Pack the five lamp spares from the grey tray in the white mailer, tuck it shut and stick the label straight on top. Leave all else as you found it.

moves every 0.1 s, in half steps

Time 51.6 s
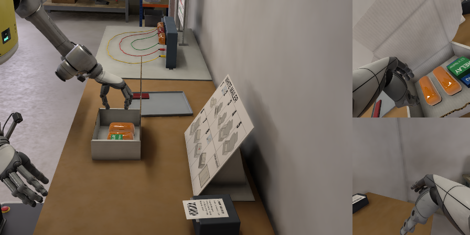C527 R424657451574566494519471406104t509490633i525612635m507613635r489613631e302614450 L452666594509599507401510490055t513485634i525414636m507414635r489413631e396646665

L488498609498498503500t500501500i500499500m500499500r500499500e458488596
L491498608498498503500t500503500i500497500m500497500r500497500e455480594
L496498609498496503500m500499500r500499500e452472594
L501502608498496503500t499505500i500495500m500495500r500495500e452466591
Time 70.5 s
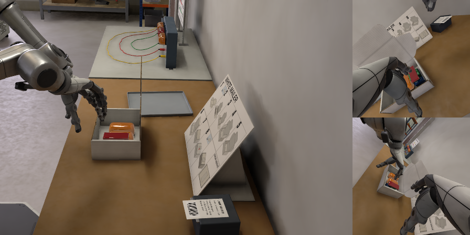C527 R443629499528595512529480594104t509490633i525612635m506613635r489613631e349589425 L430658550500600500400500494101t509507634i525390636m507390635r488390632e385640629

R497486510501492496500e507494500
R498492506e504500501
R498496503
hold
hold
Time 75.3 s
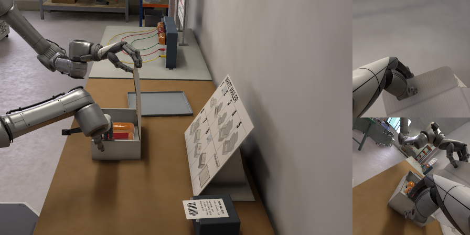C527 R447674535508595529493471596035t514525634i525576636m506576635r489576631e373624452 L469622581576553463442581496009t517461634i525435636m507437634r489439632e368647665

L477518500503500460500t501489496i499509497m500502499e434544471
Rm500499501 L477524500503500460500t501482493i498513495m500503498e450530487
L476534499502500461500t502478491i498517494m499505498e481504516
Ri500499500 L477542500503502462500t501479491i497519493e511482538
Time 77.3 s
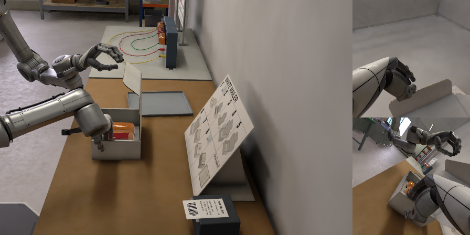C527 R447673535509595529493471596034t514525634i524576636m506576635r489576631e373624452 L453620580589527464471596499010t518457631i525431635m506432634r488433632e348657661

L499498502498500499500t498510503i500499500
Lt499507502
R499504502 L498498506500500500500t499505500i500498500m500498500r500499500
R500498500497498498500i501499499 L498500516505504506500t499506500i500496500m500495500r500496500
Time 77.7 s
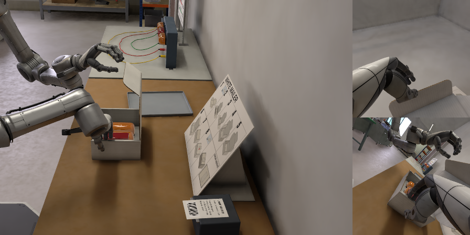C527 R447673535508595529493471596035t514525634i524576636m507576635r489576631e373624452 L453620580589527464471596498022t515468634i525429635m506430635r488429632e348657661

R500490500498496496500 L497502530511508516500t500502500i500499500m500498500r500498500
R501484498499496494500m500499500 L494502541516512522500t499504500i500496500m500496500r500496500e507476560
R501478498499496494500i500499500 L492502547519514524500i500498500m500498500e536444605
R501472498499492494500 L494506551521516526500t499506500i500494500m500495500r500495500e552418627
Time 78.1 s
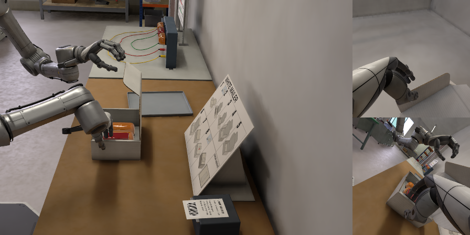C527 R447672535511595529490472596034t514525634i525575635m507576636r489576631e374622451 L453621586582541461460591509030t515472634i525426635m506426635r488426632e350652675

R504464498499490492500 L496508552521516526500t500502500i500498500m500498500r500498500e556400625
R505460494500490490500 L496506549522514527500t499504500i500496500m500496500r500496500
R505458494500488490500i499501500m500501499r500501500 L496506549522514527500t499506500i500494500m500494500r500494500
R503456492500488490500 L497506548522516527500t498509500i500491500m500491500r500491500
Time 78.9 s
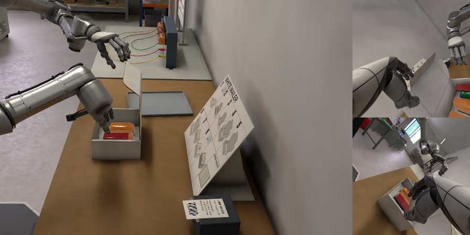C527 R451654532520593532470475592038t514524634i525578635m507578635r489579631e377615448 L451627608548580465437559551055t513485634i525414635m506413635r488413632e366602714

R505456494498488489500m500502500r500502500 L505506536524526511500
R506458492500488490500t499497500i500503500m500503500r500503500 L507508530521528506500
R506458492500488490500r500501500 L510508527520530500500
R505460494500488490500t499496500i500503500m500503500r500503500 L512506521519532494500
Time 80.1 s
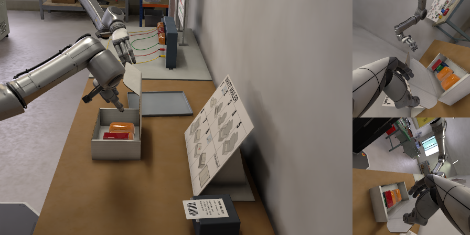C527 R460633528533586539442487580055t513515634i525586635m507586635r489587631e386606449 L460633619543585469497535594056t513485634i525414635m506413635r488413632e380566712

R523492500500488490500r500501500 L515506504511532486500
R526494499500488487500 L515506504514530485500
R528498499500490487500e526492519 L514506505514530485500
R528502499500490490500 L514506505512532484500
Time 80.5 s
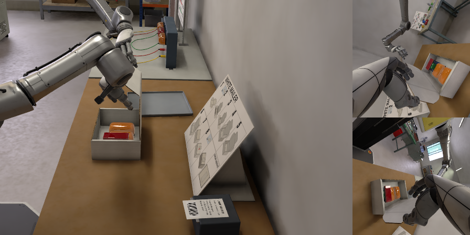C527 R466632528537583542434492574056t513515634i525586635m507587635r489587631e390605453 L464634620545583467523525594056t513485634i525414635m506413635r488413632e386564708

R530506500500488490500 L514506505512532484500
R529508502500490490500 L515506506512530484500
R527508500500492490500 L516504505511530486500
R522506501499492492500 L515506504512532487500
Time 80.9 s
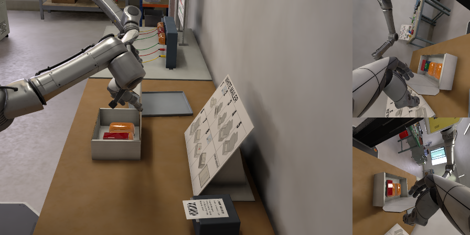C527 R473634529539580545428496569056t513515634i525586635m507587635r489588631e395605457 L467636621546580463547513587056t513485634i525414635m506413635r488413632e391564703

R516504502498494493500 L514506505514530485500
R513506502499496494500 L512504504511526486500
R512504501501496496500 L508502503508520489500
R507502500500498497500 L504502501506512495500
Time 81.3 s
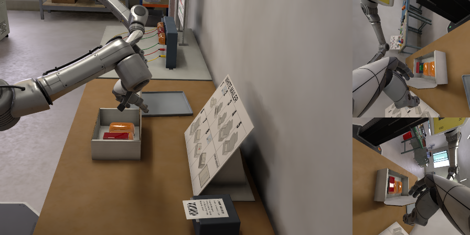C527 R476635529540579547425499566056t513515634i525586635m507587635r489588631e397605460 L470637621547579460564501577056t513485634i525414635m506413635r488413632e396564698

hold
L497498500500500500500
hold
hold
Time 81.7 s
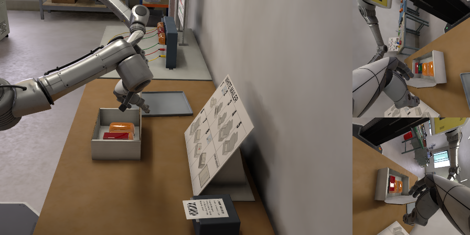C527 R477636529540579547425500566056t513515634i525586635m507587635r489588631e398605461 L471637621546579459566500575056t513485634i525414635m506413635r488413632e396564697

hold
R498498499
hold
hold
hold
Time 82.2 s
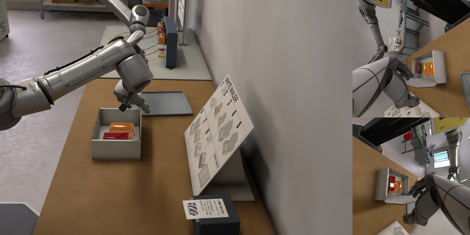C527 R477636529540579547425500566056t513515634i525586635m507587635r489588631e398605461 L471637621546579460566500575056t513485634i525414635m506413635r488413632e397564697

R494512508500500497500 L496514492500500497500
R490528517501500496500t500501500r500499500 L496530482501500496500t500498500r500501500
R491544528501500496500i500499500m500499500 L496546472501502496500t500499500i500501500m500501500
R494550531t500502500m500498500r500498500 L498550469t500497500r500502500
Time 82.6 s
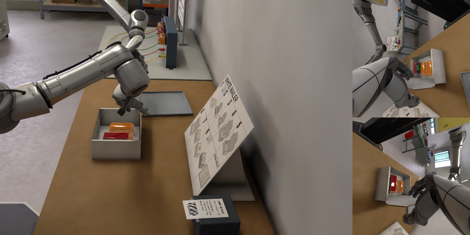C527 R476641532542578547425501566055t513515634i525586635m507587635r489587631e396609462 L471643618548578460566498575054t513484634i525414635m506413635r488414632e398568695

R496542525t500501500m500499500r500496500 L500540477t501496500i500505500m500505500r500504500
R498526513t500506500i500497500m500499500r500494500 L498524489t500495500i500502500m500501500r500505500
R495512506500502500500t500501500i500499500m500499500r500499500 L495512496498498499500t500499500r500501500
R493506502500504500500t501504500i500496500m500495500r500498500 L493508500498494499500t500498500i500502500m500502500r500503500
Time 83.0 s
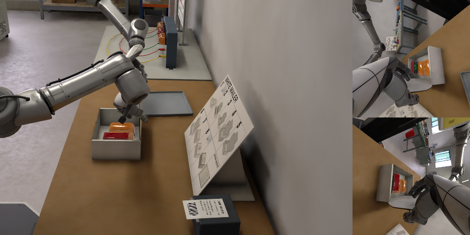C527 R476648536542578547425501566049t513519634i525584635m507585635r489582631e396612464 L471650615548578459566499575048t514480634i525417635m506416635r488418632e399573693

R490504500501510498500t501505500i500494500m500492500r500495500 L489504502496488495500t501495500i500506500m500507500r500506500
R487502498501518498500t501509500i500490500m500490500r500493500 L484502501495482494500t501491500i500509500m500510500r500507500
R482500501501526498500t502510500i500489500m500490500 L478502499493474490500t502489500i500511500m500511500r500506500
R475500504501534498500t500503500i500499500m500501500r500497500e460516470 L474502495492468487500t500499500i500500499m500499500r500502500
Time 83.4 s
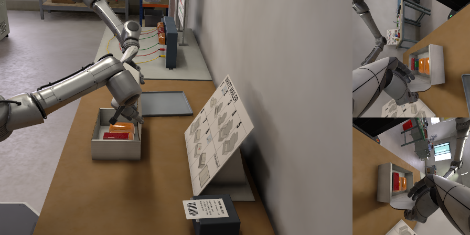C527 R474649535548577541434501575032t514526634i525574635m507574635r489577631e391615460 L469651615557574464555498583032t515474634i525426635m506426635r488424632e394575699

R471502508501536498500t500509498i499499499m500502499 L472504491491466486500t500493498i500501499m500498499
R473502512501536498500t501517495i499495498m500500499r500496499 L472504487491466486500t501484495i499505498m500500498r500503499
R475502516501536498500t501521493i499492497m499496498r500496499 L472504484494466485500t502478493i499510498m500504498
R476502519502536497500t501521494i499489498m499492499r500496499 L474504481494466485500t501482494
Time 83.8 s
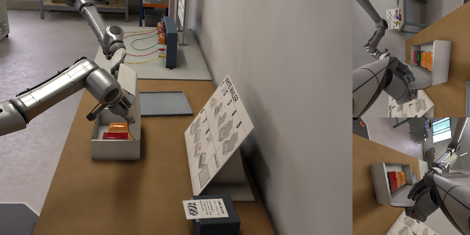C527 R469650537558577527457502590019t516536632i524569633m507574634r489575631e381619455 L464652613572566477532498595019t516464631i524431633m506426633r488426631e385582707

R476502522502536497500t501516495i500492498m500493498 L478504476495466484500t501485496i500508499m500506500r500503499
R478502526504536498500t500512496i500494499m500494499 L479504472495466484500t500489497m500506500
R483502530502536497500t500510497i500495499m500495499r500498500 L481504468495466484500t500489497i500505499m500506500
R486502532501536498500t499509497m500495500r500498500 L485504466498466483500t500489497i499505499m500506500r500502500
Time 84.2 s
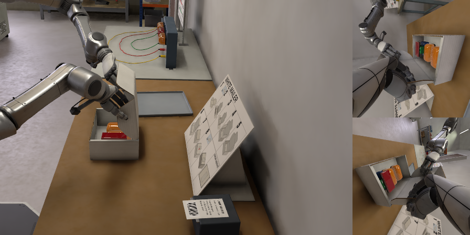C527 R466650541564576512482500598002t518545629i524561632m506566633r489572631e374628457 L461653609582557495507499600003t518455629i524439632m506433633r488428630e381594707

R490502533501538498500t499509497i500496499r500498500 L489504464500466483500t500490497
R494504531501536498500t500510497i500494499m500496500r500498500 L494504465499466484500t500490496i499506498m500504499
R497504528500532497500t500511497r500498500 L496506469501470486500t500489496i500508498m500504499r500501500
R498504523500526497500t500511496i499493498r500498500 L496508472501476486500t500489496r500501500
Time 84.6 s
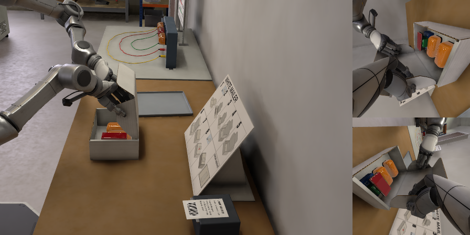C527 R464650546566575496508499600000t518546630i524561633m506562633r489570631e371639468 L460653603587548515483500598000t518454630i524439633m506438633r488430630e383606699

R492510514500516490500t500513495i499491497m500497500r500498500 L492512481502486484500t500488496
R484516505500504480500t500513495r500498500 L484516491502494481500t500487495i499508497m500502500r500501500
R477522500500500473500t500513495m500496499 L478522496502498474500t500486495i499509497m500502500r500501500e470552490
R473526500500500470500t500514495i498490497r500498500 L475528496501500468500t500486495m500503500e464556488
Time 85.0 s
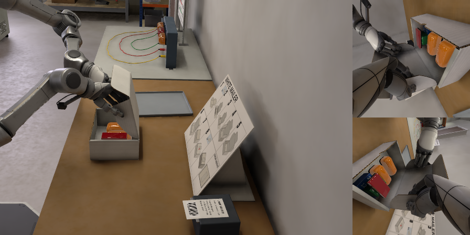C527 R461652548574567492514496599000t518546631i524561633m506560633r489568631e362647472 L457655601591534522476503597000t518454631i524439634m506439633r488431630e380617695

R473532500500500467500t501514494i498489496 L476532495502502467500t500486494i498510496m500503499r500501500
R476534499501500466500t501515494r500498500 L480534497502502467500t501484494i498511496m500504499r500501500
R476536499501500466500t501515494i499489496m500497499r500498500 L481536498504500465500t501484494
R477534500500500467500t501515494 L484536498504500468500t501484494r500501500
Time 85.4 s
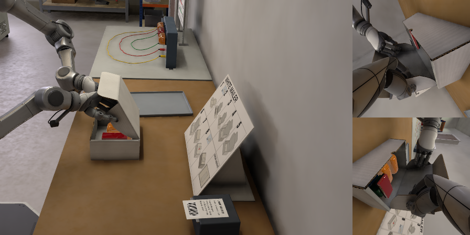C527 R456657547588547493513491599000t518546631i524561634m506560633r489565631e343655476 L453660601597510522477507597000t518454631i524440634m507440634r488432630e372628692

R482530501499500472500t501516493m500496499r500498500 L486532495503502472500t501483493i499512496r500501500
R486526499500500477500t501516493i499488495 L490528497502502477500t501483492m499504498
R492516501501500486500t501517493r500498500 L494518498t501482492r500501500
R497508500499500494500t501517493 L497510498502500497500t501482492i498512495
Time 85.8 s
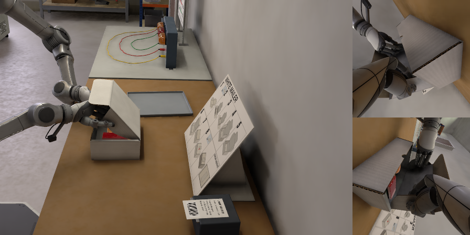C527 R453661547594533493511489599000t518546631i524560634m506559634r489564631e331659482 L450663601598494521479510597000t518454632i525440635m506440634r488433630e370632689

Rt501517492m500497499r500498500 Lt501482492m500504499r500501500
Rt501517492 L501504498t501482492r500501500
R500500503t501513495i499490497m500498500 Lt501482492
Rt500504499i499497499m500499500r500501500 Lt501482492r500501500
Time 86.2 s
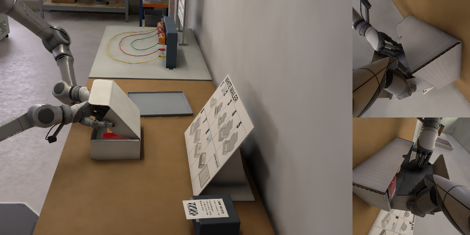C527 R453661547595531493511489599000t518546632i525560635m507560634r489561631e331659482 L450664601597493522479509597000t518454632i524440635m506440634r488434630e370633688

Rt500499500i500501500m500500499 Lt501482492r500501500
Rm500501500r500502500 Lt501482492
Ri500501500m500502500r500502500 Lt501482492r500501500
R500500500t500501499i500501500m500502500r500502500 Lt501482492
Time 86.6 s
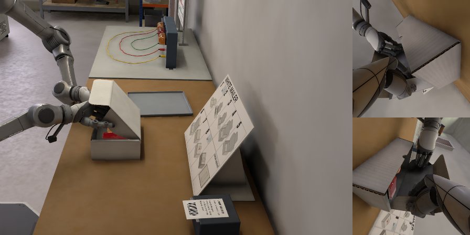C527 R453661547595531493511489599002t517543632i524562634m507561634r489564631e331659482 L450664601597493522479509597000t518454632i524440635m506440634r488436630e370633688

Rt500499499i500503500m500504500r500504500 Lt501481492i498513495r500501500
Rt500497499i500504500m500504500 Lt501481492r500501500
Ri500502500 Lt501481492
Lt501481491r500501500
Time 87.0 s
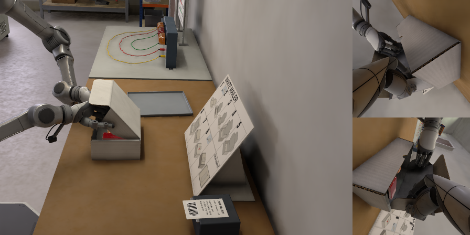C527 R453662547595531493511489599011t517538632i524565634m507565634r489567631e331659482 L450664601597493522479509597000t518454632i524440635m506440634r489437630e370633688

Lt501481491r500501500
Rt500503500 Lt501481491
Lt501481491r500501500
Rt501504500 Lt501481491
R496498499t501504499 Lt501481491r500501500
R482494497t501504499 Lt501481491r500501500
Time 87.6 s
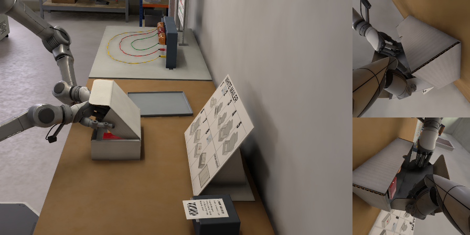C527 R453661547595531493511489599010t517539633i524565634m507565634r489567631e331659482 L451664601597493522479509597000t518454632i524440635m506440634r489438630e370633688

R464488495t501504498 Lt501481491
R437482490502500501500 Lt501481491r500501500
R422476481503502502500t500501499i500502500m500502500r500502500 Lt501481491r500501500
R434474458510506510500t499496502i500504501m500504501r500503500e436488479 Lt501481491
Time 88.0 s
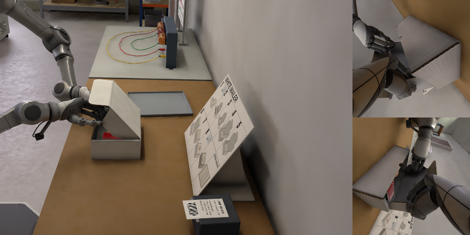C527 R444659545594532493511488599008t517541631i524565634m507565634r489567631e320657479 L451664601597493522479509597000t518454632i524440635m506440634r489439630e370633688

R460474437517512518500t498492503i500505501m500504501e455484474 Lt501481491r500501500
R480478427520516523500t498490503i500505501m500505501r500504501 L500502497t501481491
R491478426522518524500t499494501i500502500m500502500r500502501 Lt501481491
R498476433522516524500t499494500i500504500m500504500r500504500 Lt501481491r500501500
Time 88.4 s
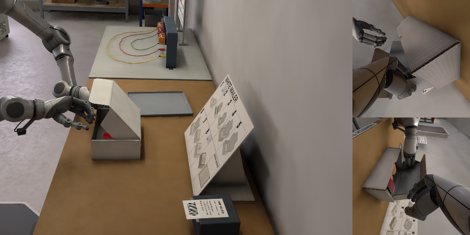C527 R435654530587548489524477594023t515532634i524570635m507571635r489572631e313653472 L451664601597493522479509597000t518454632i524440635m506440634r489440630e370633688

R501470446522516524500t500498500i500501500m500501500r499500500 Lt501481491
R504462465524518525500t499496500i500504500m500504500r500503500 Lt501481492
R509454484522518524500t500498500i500501500m500501500r500501500 Lt501481491r500502500
R515444504522516524500t499495500i500505500m500505500r500505500 Lt501481491
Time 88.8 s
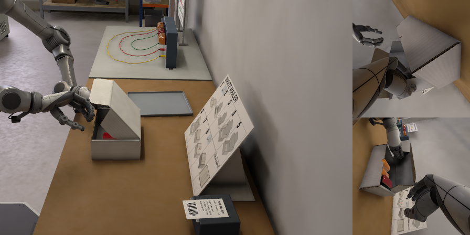C527 R436648522577563489538468587029t515528634i524573635m507574635r489574631e318652469 L451664601597493522479509597000t518454632i524440635m506440634r489440631e370633688

R520438520522516524500t500498500i500501500m500501500r500501500 Lt501480491i498513494
R522436531522516524500t499496500i500504500m500504500r500504500 Lt501480491
R521440538521516526500t500499500i500501500m500501500r500501500 Lt501480491
R518446546521516526500t499495500i500505500m500505500r500505500 Lt501480491
